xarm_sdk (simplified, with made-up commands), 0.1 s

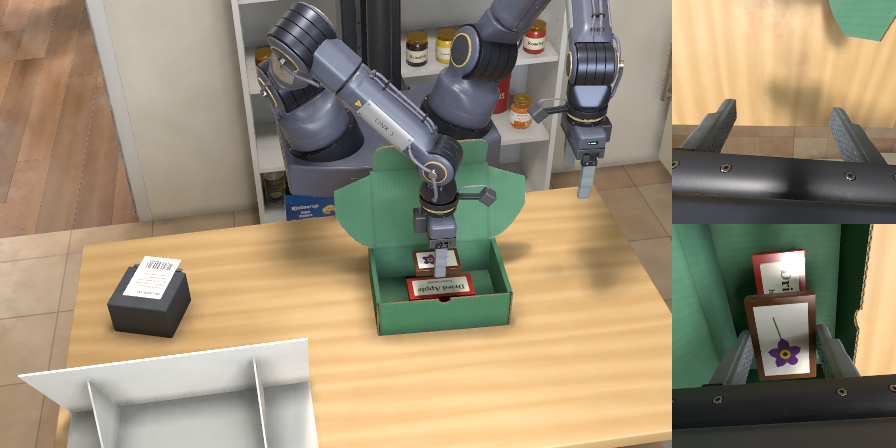R 441 11 112, 0 0 -100, 100 -10 0, 57. L 439 265 260, 0 0 -100, -99 10 0, 88. Base. Camera 1670 -325 1218, -78 10 -62, 16 99 -5
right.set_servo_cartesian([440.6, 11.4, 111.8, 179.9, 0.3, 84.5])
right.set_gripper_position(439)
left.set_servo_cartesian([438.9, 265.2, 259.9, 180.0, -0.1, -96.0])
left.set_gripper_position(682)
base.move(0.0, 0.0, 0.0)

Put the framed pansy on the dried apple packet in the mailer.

right.set_servo_cartesian([441.8, 16.1, 74.5, 179.7, 0.0, 84.4])
right.set_gripper_position(330)
left.set_servo_cartesian([438.9, 265.0, 259.9, 180.1, -0.1, -96.0])
base.move(0.1, 0.0, 0.0)
